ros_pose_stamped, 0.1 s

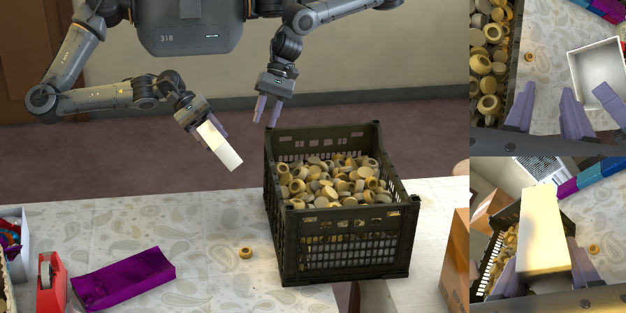R 452 39 301, 76 51 -40, 27 -81 -52, 46. L 426 175 333, 53 -35 -77, -9 -93 36, 33. Camera 1982 -47 1284, -82 7 -56, 10 100 -1
right_pose: {position: {x: 0.4519, y: 0.0390, z: 0.3005}, orientation: {x: -0.838, y: 0.004, z: -0.451, w: 0.308}}
right_gripper: {position: 0.0458}
left_pose: {position: {x: 0.4259, y: 0.1751, z: 0.3326}, orientation: {x: 0.942, y: 0.008, z: 0.279, w: 0.188}}
left_gripper: {position: 0.0334}

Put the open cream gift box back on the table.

right_pose: {position: {x: 0.4496, y: 0.0022, z: 0.2661}, orientation: {x: -0.827, y: 0.054, z: -0.446, w: 0.339}}
right_gripper: {position: 0.0360}
left_pose: {position: {x: 0.4218, y: 0.1263, z: 0.3223}, orientation: {x: 0.935, y: 0.012, z: 0.280, w: 0.216}}
left_gripper: {position: 0.0364}
